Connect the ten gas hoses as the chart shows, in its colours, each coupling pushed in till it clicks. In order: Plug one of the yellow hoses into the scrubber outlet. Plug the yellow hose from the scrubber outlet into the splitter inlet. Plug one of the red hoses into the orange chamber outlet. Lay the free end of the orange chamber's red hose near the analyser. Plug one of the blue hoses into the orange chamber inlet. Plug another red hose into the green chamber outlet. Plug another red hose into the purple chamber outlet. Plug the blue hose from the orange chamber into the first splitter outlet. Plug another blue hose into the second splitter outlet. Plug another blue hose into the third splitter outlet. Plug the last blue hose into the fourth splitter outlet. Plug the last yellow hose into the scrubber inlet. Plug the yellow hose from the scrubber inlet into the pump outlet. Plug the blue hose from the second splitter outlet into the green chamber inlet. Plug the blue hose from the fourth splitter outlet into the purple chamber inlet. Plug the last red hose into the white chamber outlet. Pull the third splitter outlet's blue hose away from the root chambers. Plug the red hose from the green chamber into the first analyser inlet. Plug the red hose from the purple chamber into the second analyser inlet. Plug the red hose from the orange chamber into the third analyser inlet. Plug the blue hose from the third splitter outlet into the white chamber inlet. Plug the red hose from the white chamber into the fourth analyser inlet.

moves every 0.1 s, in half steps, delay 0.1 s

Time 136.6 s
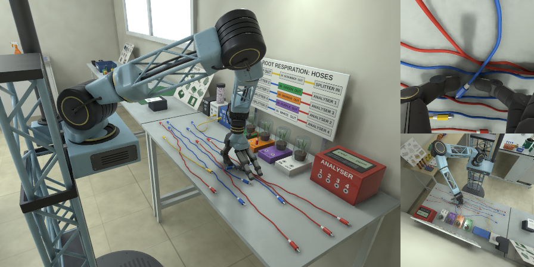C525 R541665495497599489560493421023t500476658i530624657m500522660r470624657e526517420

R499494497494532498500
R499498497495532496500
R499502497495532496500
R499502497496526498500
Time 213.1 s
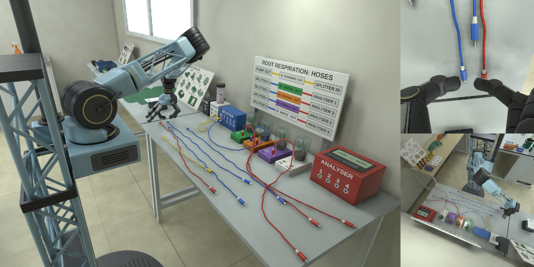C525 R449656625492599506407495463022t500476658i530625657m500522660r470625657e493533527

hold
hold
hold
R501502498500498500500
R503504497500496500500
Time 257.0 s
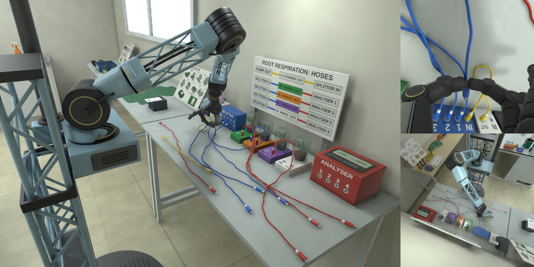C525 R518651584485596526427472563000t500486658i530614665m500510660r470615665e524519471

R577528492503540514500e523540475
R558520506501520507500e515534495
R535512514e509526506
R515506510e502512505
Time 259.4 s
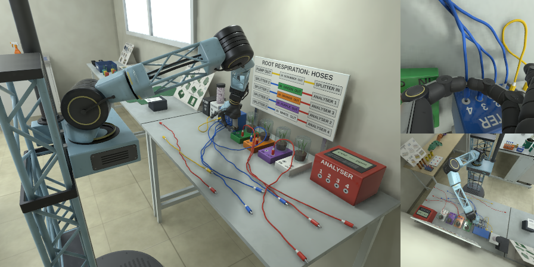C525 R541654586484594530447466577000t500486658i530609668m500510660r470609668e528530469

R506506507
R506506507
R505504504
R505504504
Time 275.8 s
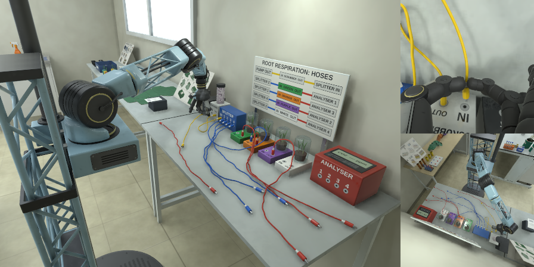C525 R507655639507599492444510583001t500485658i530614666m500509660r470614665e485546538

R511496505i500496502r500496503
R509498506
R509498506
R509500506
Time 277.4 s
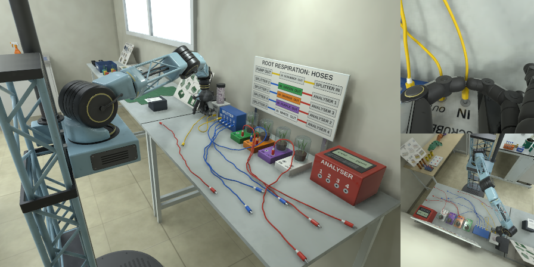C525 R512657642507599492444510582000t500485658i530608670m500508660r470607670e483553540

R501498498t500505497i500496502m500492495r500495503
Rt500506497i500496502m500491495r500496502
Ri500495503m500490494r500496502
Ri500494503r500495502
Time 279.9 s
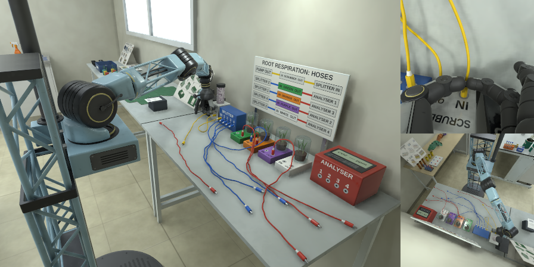C525 R514655645507599493444510582000t500485659i530595676m500508660r470595677e481556542

R502498501
Rt500508494i500507497m500488491r500505497
R503498499498502504500t500500498i500520489m500501497r500519489
Rt500493500i500522486m500511499r500521488
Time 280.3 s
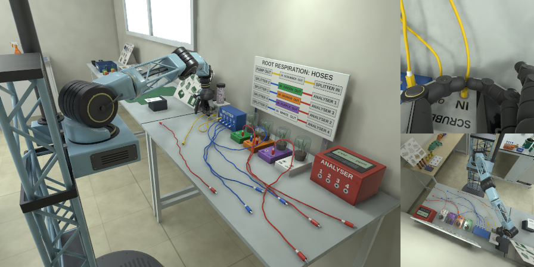C525 R514656644507599493444510582000t500485658i530603672m500508660r470600674e481555542

Rt500492500i500520486m500512500r500524484
Ri500513490m500511501r500517486
Rt500497500m500504501r500513488
Rr500510491
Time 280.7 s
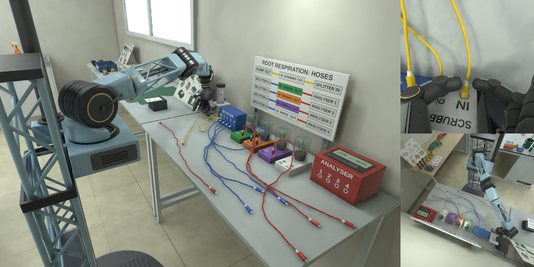C525 R514656644507599493444510582019t500478658i530624658m500520660r470623658e481555542

hold
Rr500504496
hold
Rr500501500
Rr500501499
R499494502r500500501
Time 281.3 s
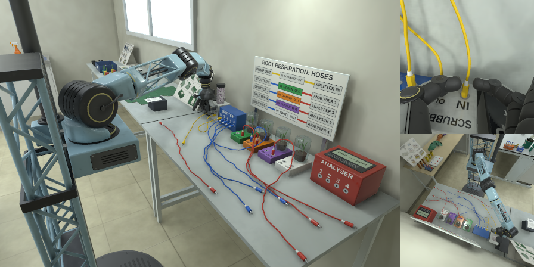C525 R514655644507599493444510582019t500478658i530625657m500520660r470630651e481555542

R497480501r500496504
R492460499r500497503
R482440486500506500500r500497503
R474436472500512500500
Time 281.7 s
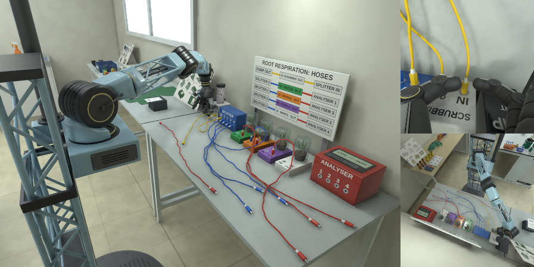C525 R513650644507599492445510583019t500478658i530625657m500520660r470627654e482548540

R467450452501526498500r500498502
R464470434499538497500e528410453
R461480421499548497500t500498500m500502500
R458480412501556498500
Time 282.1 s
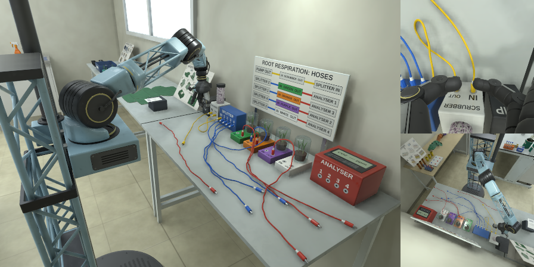C525 R506641633508599491464511593019t500478658i530625657m500520660r470625657e487528531

R455480408502560496500
R456480411502562496500
R459482414502564496500
R462486418503564497500e489428459
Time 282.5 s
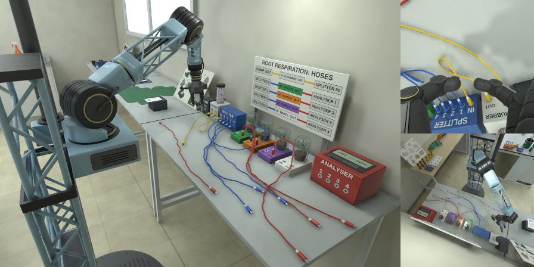C525 R497637615507599490508509599022t500476658i530625657m500522660r470625657e485507521

R466492419503562497500e485436462
R467500422503562499500
R470508425503562499500
R472514426503562499500
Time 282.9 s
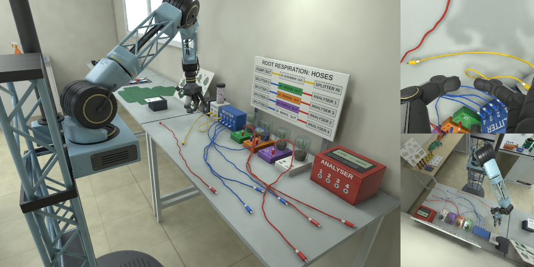C525 R489636598506599490552505585023t500476658i530625657m500522660r470625657e480494513

R476518426501562498500
R477522428501562498500
R478524433502562496500
R479524433502562496500e475474492
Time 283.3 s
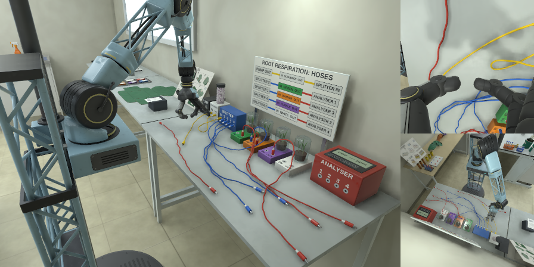C525 R484641582503599490585502553023t500476658i530625657m500522660r470625657e474486511

R480524432502562496500e474476494
R480526432502562494500e468476498
R479526435500560494500
R479528440500556494500
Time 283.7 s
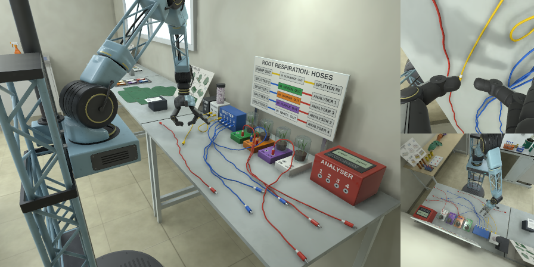C525 R480646568503600491600498509023t500476658i530625657m500522660r470625657e467481510

R485536453500542494500
R491542475502520496500
R497536492
R501520498
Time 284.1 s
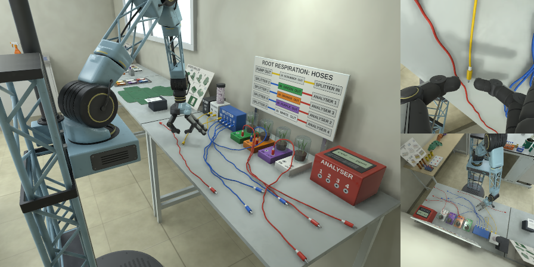C525 R477654560503599491599495484023t500476658i530625657m500522660r470625657e464483515

hold
R500498500
hold
hold
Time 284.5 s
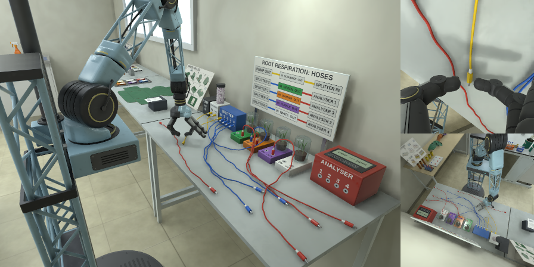C525 R477655560504599491599495485023t500476658i530625657m500522660r470625657e464483515

hold
R502502501500502500500
R504508500
R504510500500504500500
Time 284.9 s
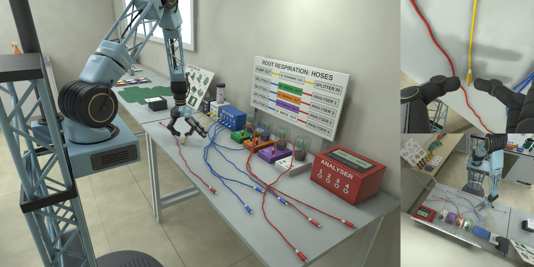C525 R478656560503599490599495484023t500476658i530625657m500522660r470625657e464484516

R504510500
R506508500500504500500
R506510500
R504510500500502500500
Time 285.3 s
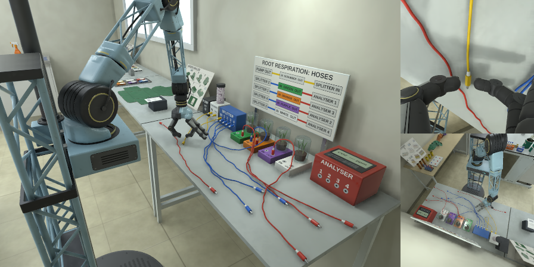C525 R479658560503599490598495481023t500476658i530625657m500522660r470625657e465486517

R504510500500504500500
R504510500
R504510500500504500500
R504510500
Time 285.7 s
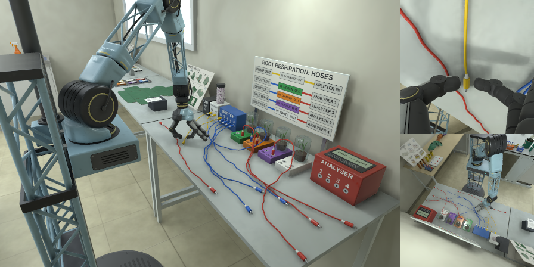C525 R480660560503599490598495479023t500476658i530625657m500522660r470625657e466487518

R503510499
R503510499
R500510500
R500508500
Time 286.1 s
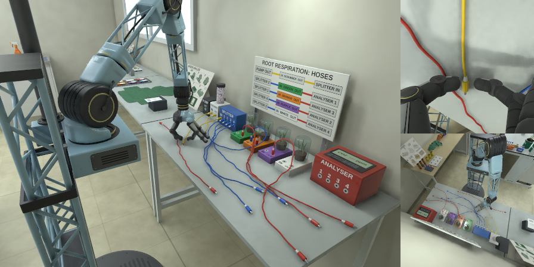C525 R480663560503599490598495479023t500476658i530625657m500522660r470625657e466489519

R500506500
R500506500
R500506500
R500506500
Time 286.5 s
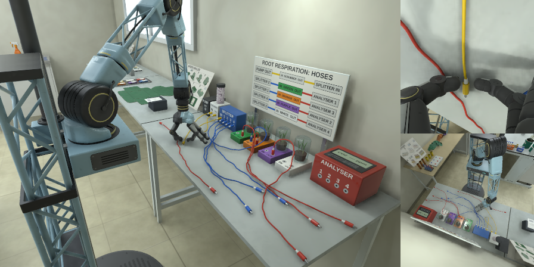C525 R480664560503599490598495479023t500476658i530625657m500522660r470625657e466490520

R503506499
R501506498
R500506500
R500506500
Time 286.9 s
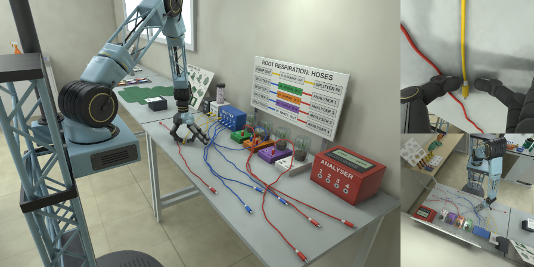C525 R480665560503599490598495479023t500476658i530625657m500522660r470625657e466491521

R500506500
R500500500
hold
hold
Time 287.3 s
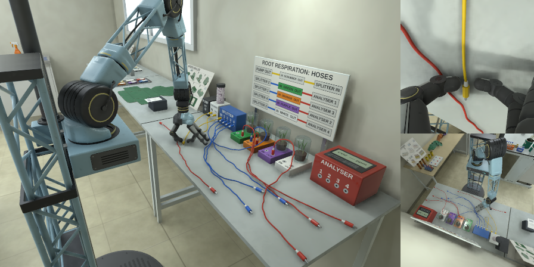C525 R480666560503599490598495479022t500476658i530625657m500522660r470625657e467491521

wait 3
R501500498
Rt500502501m500498500
Rt500506500m500495500
hold
Rm500495500
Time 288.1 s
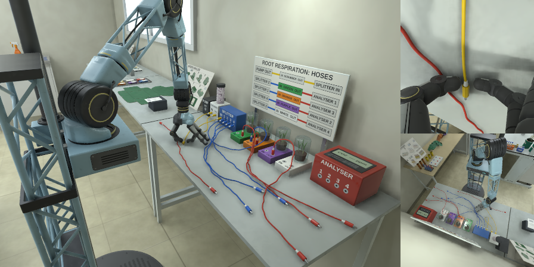C525 R480665560503599490598495479017t500479658i530625657m500519660r470625657e467491521

Rt500503500m500495500
R500502500t500503500m500495500
Rt500503500m500495500
Rt500504500m500495500
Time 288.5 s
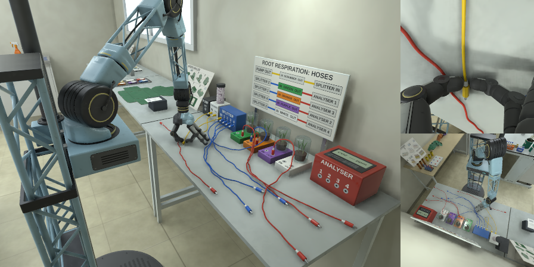C525 R480666560503599490598495479008t500482658i530625657m500513660r470625657e467491521

Rt500504500m500495500
Rt500505500m500495500
Rt500504497i500499501m500493496r500498501
Rt500509495i500495504m500486491r500495504
